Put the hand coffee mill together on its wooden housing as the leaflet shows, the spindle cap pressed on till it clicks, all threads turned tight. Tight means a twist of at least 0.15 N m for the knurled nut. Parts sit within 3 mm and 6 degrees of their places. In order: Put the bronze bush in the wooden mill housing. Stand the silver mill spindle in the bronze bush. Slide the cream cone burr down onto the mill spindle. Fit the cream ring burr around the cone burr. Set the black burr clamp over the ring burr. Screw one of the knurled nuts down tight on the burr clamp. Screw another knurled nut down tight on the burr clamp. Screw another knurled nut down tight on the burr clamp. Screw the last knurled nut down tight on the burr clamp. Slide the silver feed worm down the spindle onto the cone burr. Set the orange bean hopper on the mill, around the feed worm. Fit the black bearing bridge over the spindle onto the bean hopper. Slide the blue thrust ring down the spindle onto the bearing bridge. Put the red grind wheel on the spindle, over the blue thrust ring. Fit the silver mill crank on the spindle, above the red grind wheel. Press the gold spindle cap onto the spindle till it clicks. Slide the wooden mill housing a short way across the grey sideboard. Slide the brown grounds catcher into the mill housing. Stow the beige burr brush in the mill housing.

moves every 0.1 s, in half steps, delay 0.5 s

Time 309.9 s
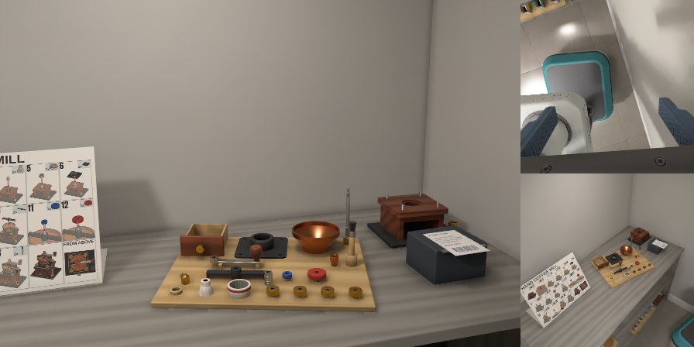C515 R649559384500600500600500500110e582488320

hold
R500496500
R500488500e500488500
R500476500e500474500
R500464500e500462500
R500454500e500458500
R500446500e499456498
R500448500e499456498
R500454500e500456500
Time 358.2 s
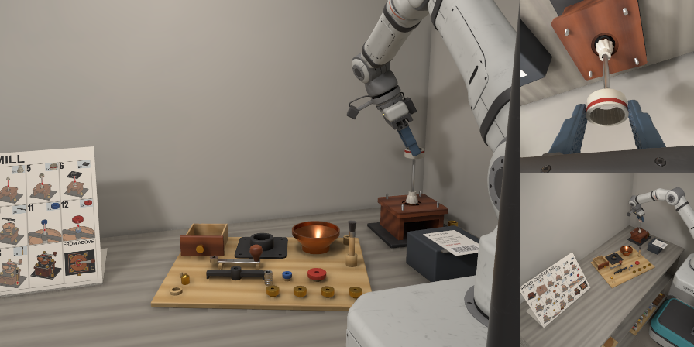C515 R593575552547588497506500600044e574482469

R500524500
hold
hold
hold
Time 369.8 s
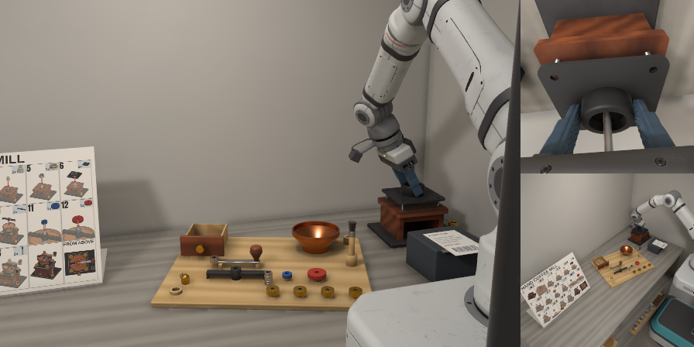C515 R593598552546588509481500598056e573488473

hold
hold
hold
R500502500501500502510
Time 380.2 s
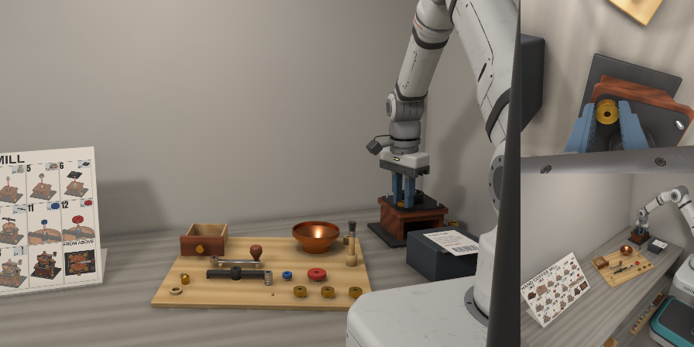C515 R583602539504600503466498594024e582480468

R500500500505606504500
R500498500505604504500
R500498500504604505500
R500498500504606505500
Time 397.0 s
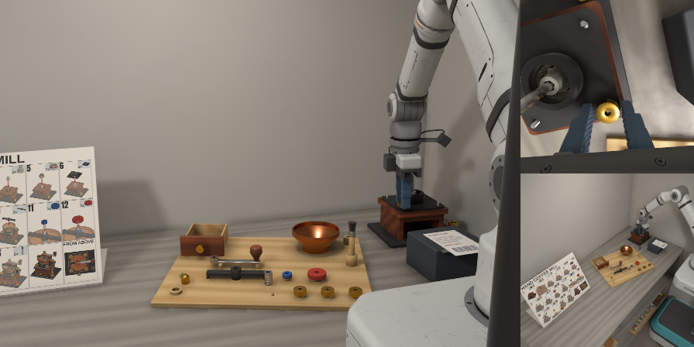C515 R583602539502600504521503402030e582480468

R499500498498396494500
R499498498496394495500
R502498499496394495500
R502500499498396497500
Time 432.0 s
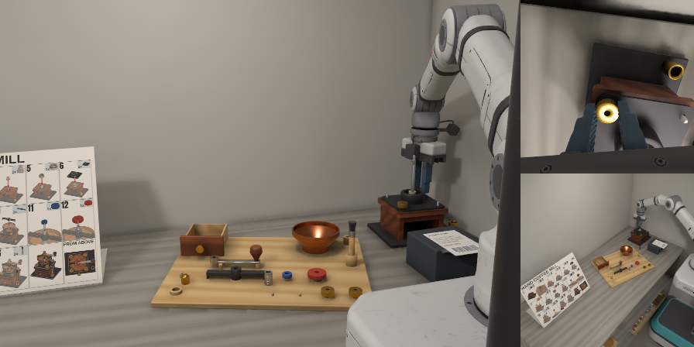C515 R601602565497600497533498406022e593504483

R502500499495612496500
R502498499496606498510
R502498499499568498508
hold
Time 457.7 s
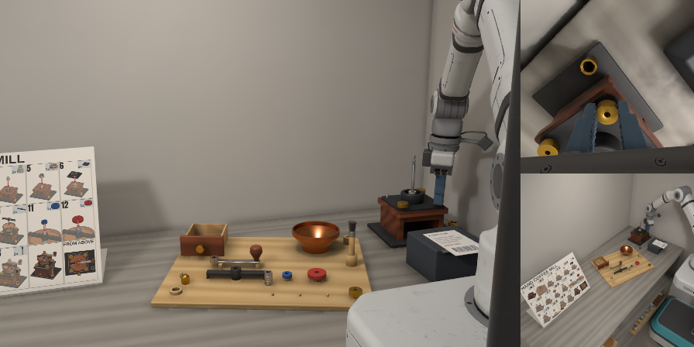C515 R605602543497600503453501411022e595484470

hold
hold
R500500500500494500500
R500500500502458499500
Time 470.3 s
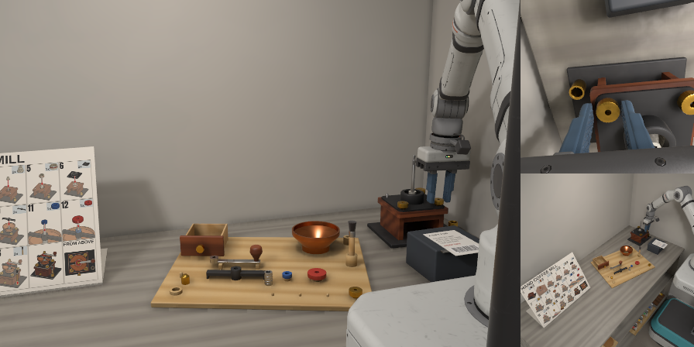C515 R605602543497600502404497474030e595484470

R500498500505398496500
R500498500502398496500
R500500500502396496500
R500500500503396498500
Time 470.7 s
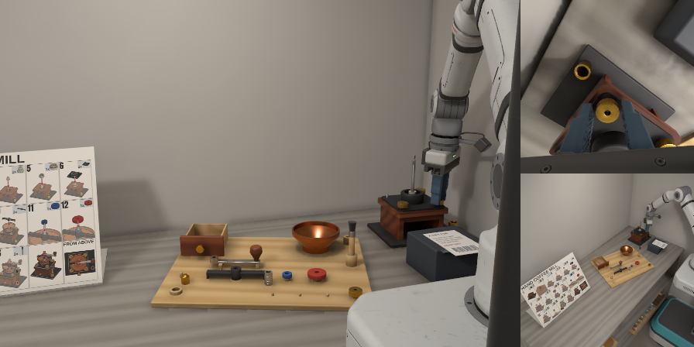C515 R605602543496600503447500415030e595484470

R500500497503398498500
R500500497505398496500
R500500500505398496500
R500498500503398498500
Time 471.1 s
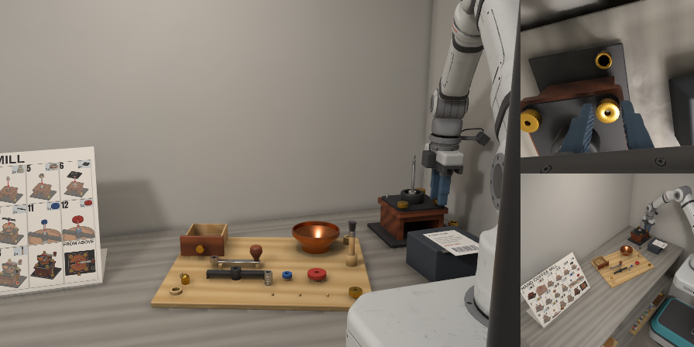C515 R605602543497600502519503402030e595484470

R500498500502398496500
R500500500504398495500
R500500500505398496500
R500500500503398498500
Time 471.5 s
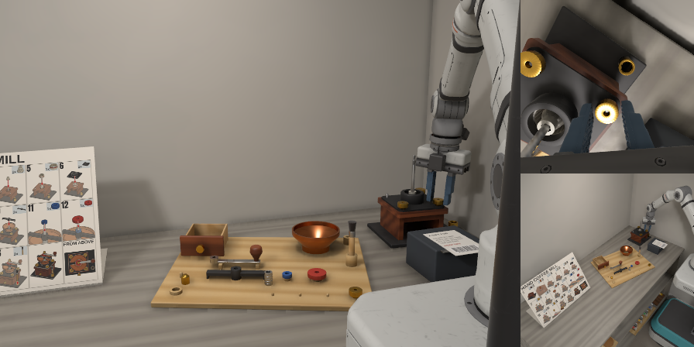C515 R605602543496600503581505442030e595484470

R500500500503398498500
R500500500503398498500
R500498500505404496500
R500498500503440498500
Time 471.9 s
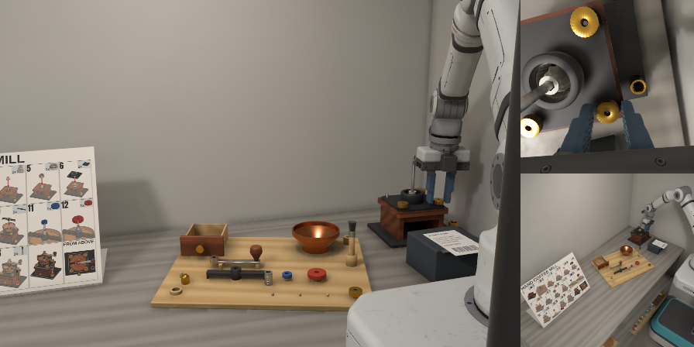C515 R605602543497600503599503513030e595484470

R499500498500478497500
hold
R500500500500500500484
hold
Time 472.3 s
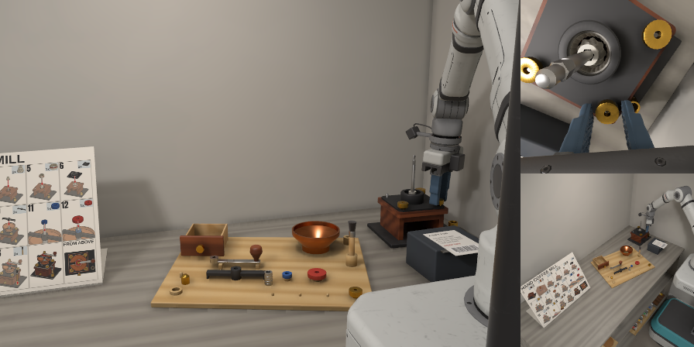C515 R605602543496600502564501577030e595484470

hold
hold
hold
hold
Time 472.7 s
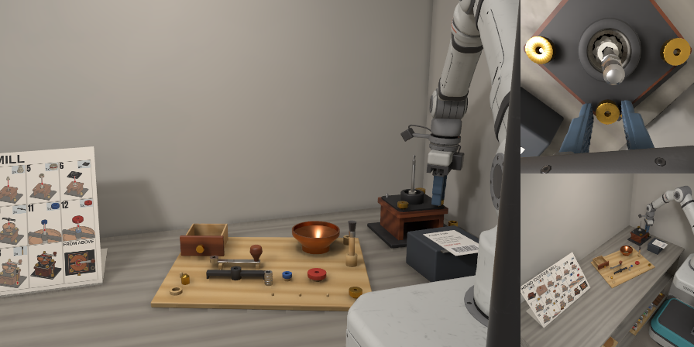C515 R605602543497600503549499587030e595484470

hold
hold
R500500500498546501500
R500500500497590502500
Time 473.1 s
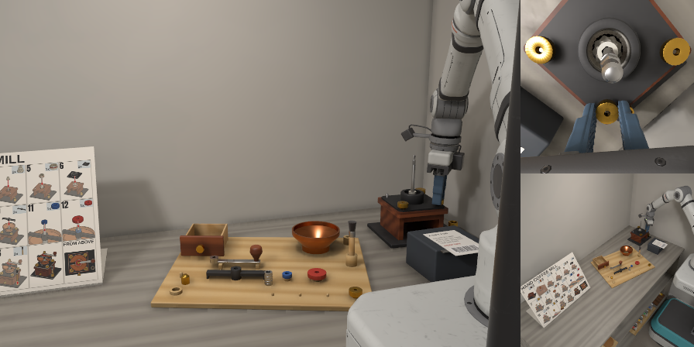C515 R605602543497600503549499587023e595484470

R500500500495608504500
R500500500496610505500
R500500500496612505500
R500500500496612505500
R499500498496610505500
R499498498496610505500
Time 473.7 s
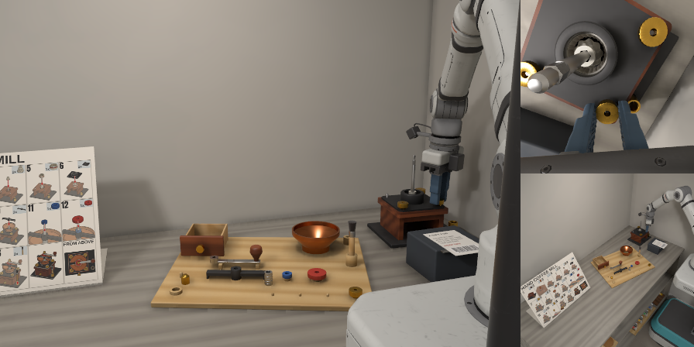C515 R605602543497600503580501560023e595484470

R499498498495612506500
R499498498496612508500
R499498498498612507500
R499498498498610504500
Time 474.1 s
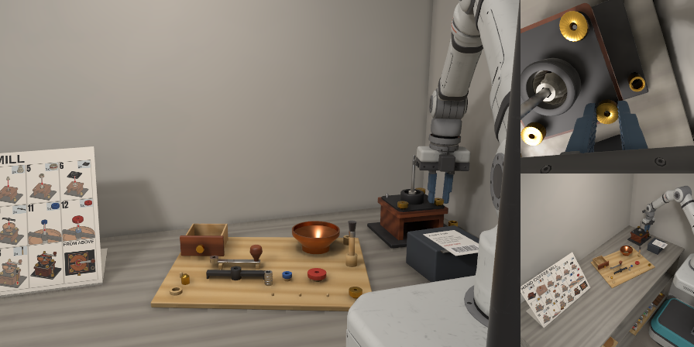C515 R605602543498600503598503483022e595484470

R499498498496610505500
R499498498496612505500
R498498501496612505500
R498498501495610504500
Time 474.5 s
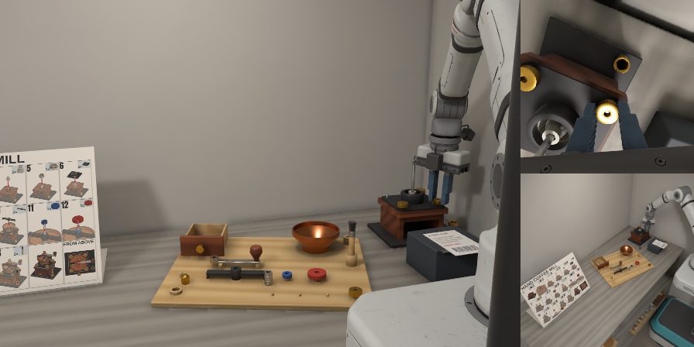C515 R605602543497600502555504416022e595484470

R498498501495610504500
R498498501498604504500
R500498500500568503500
R500500500498528501500
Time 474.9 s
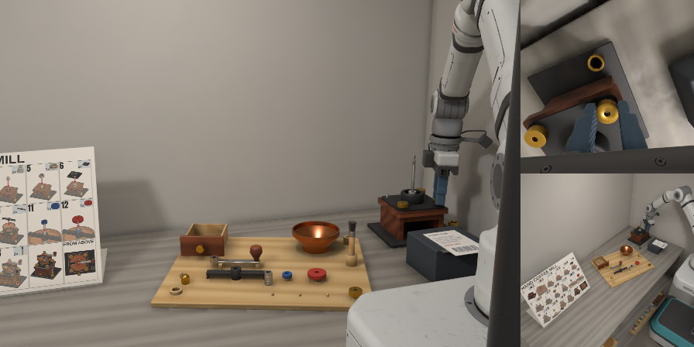C515 R605602543496600503477502403022e595484470

hold
hold
R500500500500502500510
R500500500500502500509
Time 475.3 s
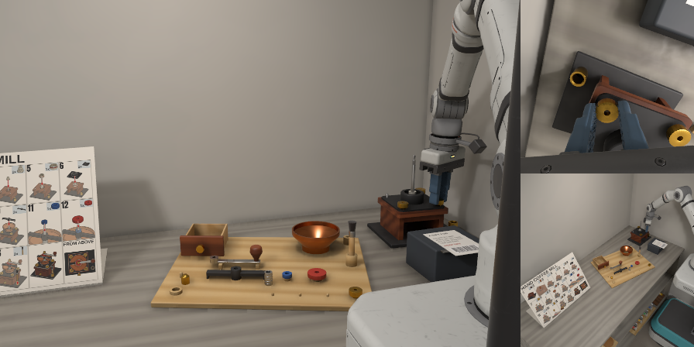C515 R605602543496600503417499444024e595484470

hold
hold
R500496500
R500478500
R498460497500498500500
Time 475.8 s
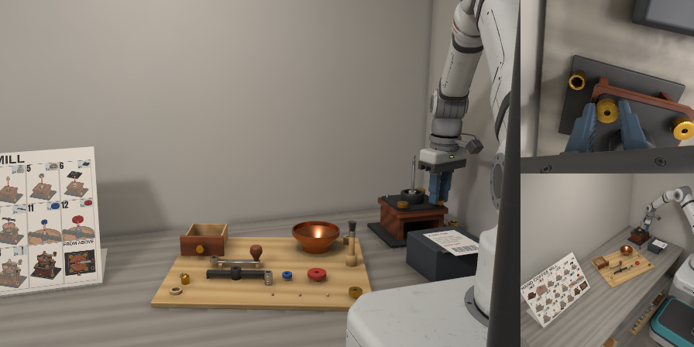C515 R605602543496600502414498448023e595484470

R488446484503488500500
R473444467504476502505
R454460447506458505500
R439484431508442507500
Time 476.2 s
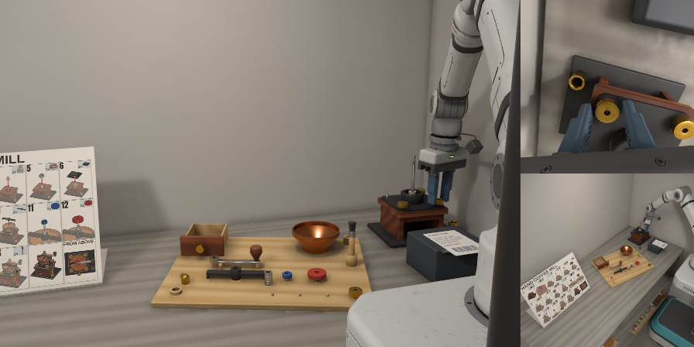C515 R605602543496600502414498449032e595484470

R432502421506436508500
R429510421506436508500
R431516420504436509500
R431518420503436510500
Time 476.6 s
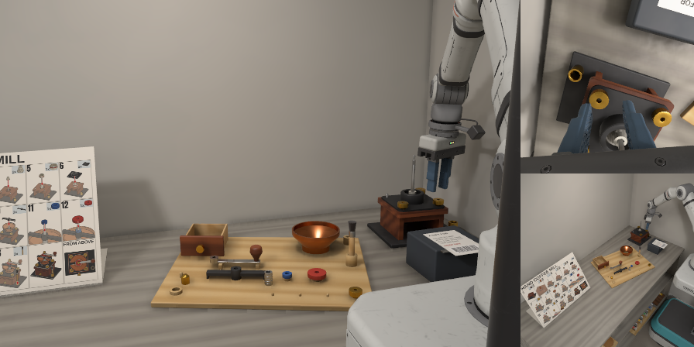C515 R603592540496600504419499442032e593477464

R431518420503436510500
R431518420501436512500
R431520417498436511500
R431518417498436511500
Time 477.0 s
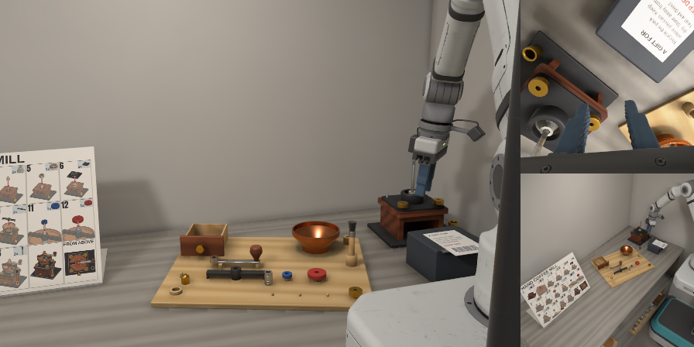C515 R589591524488599505452499412037e589467455

R433518416497434512500
R433518416496434511500
R433520416496436511500
R434522417493436510500
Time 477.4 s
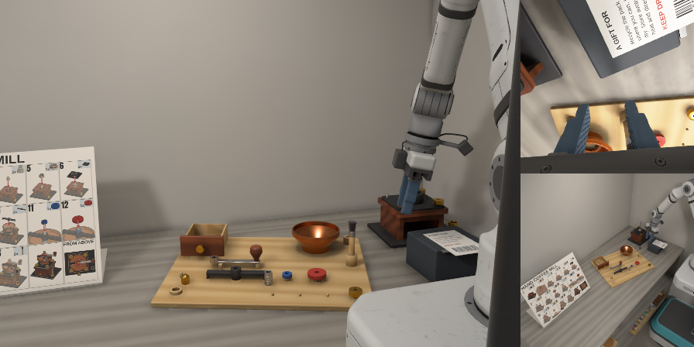C515 R574595507479598500497499400037e584463450

R439532418492438509500
R445540426493446508500
R463542450494464505500
R481538474497480502500
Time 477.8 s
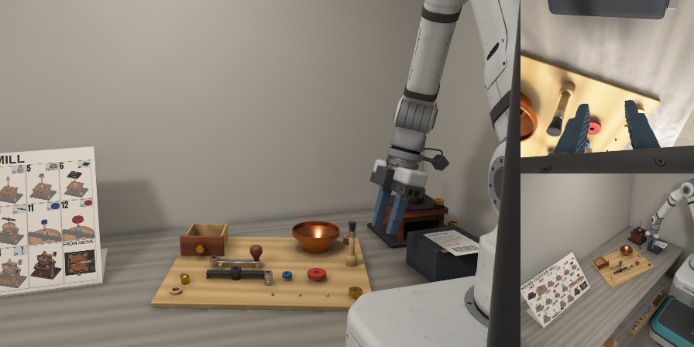C515 R559599489475596487544499410037e578463449

R494524492
hold
hold
hold
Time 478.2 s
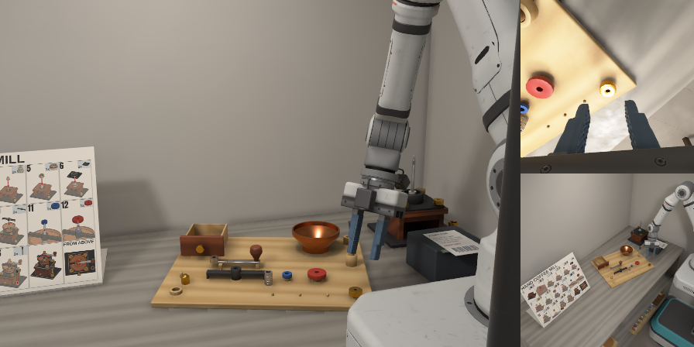C515 R545606471478593471580500440037e566467452

R500512500
R499526498
R499538498
R499540498
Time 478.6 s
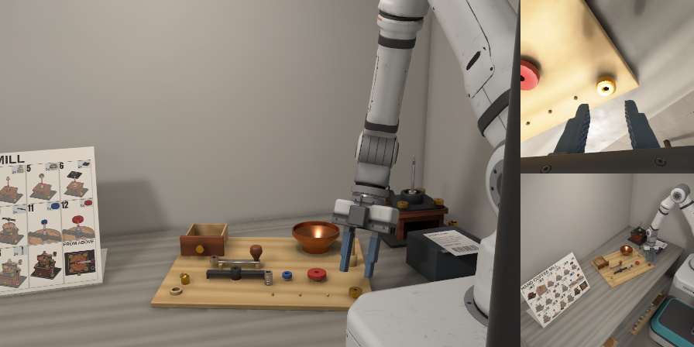C515 R543611469479593469583500445037e564469455

R500532500
R498522501
R500510500
hold
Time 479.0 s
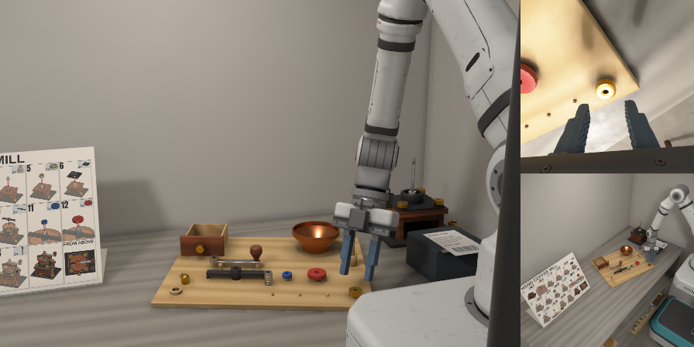C515 R543614469479593469583500444037e563473458

hold
R500500500500500500477
hold
hold
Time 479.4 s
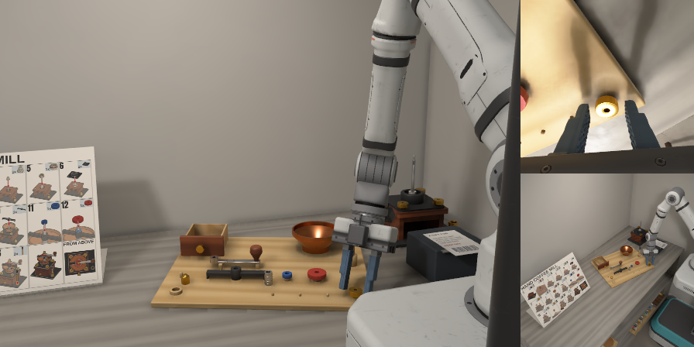C515 R543620469479593469583500444037e562476461

hold
hold
hold
hold
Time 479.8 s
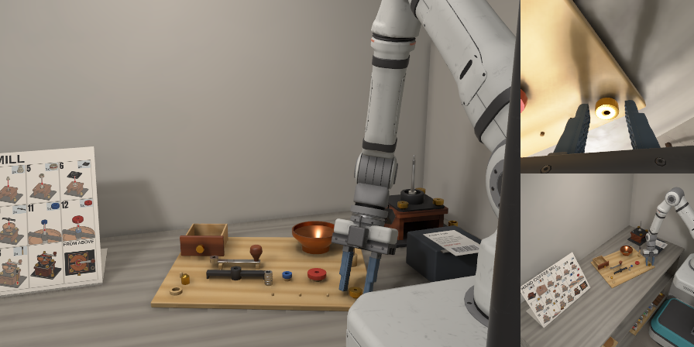C515 R543621469479593469583500444037e562477462

hold
R501478502500498500490
R502456506500496500500
R509432523500480500500
R521424545500460500500
R529432563499446498500
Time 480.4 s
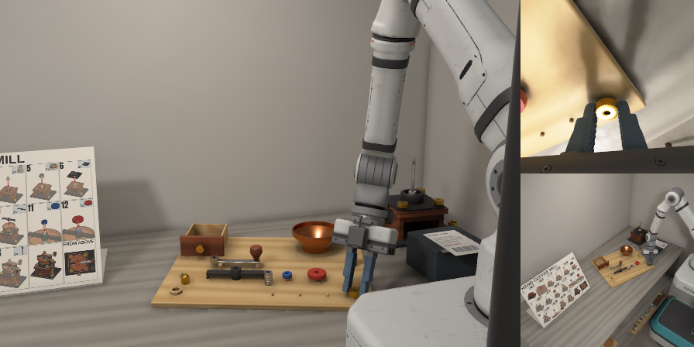C515 R543621469479593469583500444022e562477462

R534450569499438498500
R534464577499434498500
R535472578500434500500
R535478578502436499500
